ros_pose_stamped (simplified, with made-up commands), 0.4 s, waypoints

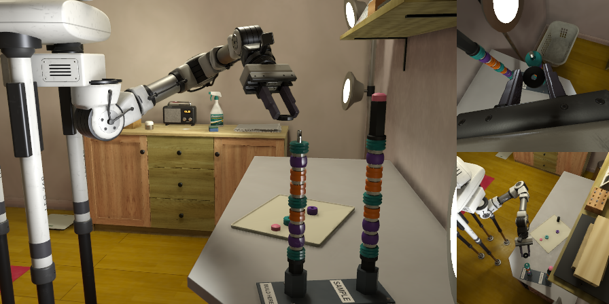R 705 -267 391, 30 -67 -68, -91 -41 0, 36. Base. Camera 583 -1172 499, 0 98 -21, 100 -1 -1
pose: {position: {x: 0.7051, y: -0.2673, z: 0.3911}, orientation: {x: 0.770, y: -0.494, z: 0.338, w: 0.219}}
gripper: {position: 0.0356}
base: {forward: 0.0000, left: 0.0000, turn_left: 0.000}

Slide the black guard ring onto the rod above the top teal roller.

pose: {position: {x: 0.7091, y: -0.2766, z: 0.3889}, orientation: {x: 0.771, y: -0.493, z: 0.339, w: 0.219}}
gripper: {position: 0.0262}
base: {forward: 0.0000, left: 0.0002, turn_left: 0.000}
